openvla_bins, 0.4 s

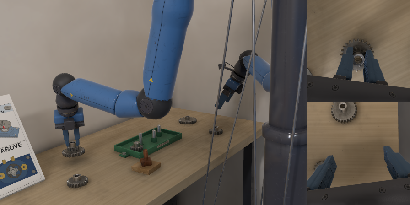R 303 -2 1512, -37 77 51, 51 -29 81, 94. L -285 135 1206, -1 85 52, 98 -10 19, 24. Base. Camera 1375, -5 -97 -25

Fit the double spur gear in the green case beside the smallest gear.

128 128 128 128 128 128 255 183 92 147 128 142 132 0 128 128 128
